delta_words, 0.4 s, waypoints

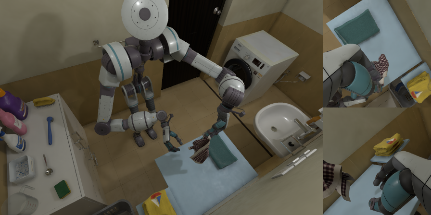R 197 1133 456, 79 41 -46, -50 -2 -87, 32, tips 22 32 153, 30 84 154, 6 84 154. L 317 837 409, -70 52 -49, -54 -83 -13, 0, tips 21 -52 154, 29 -66 156, 5 -62 155. Base. Camera 2055, 5 82 57, 100 -6 0

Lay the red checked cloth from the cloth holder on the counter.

R right 67 up 10 away 4 tipnear 5 cw 24 tipright 6 open 1t500499500i500501500m500501500 L right 0t505471488i499521491m501509495 B500500500
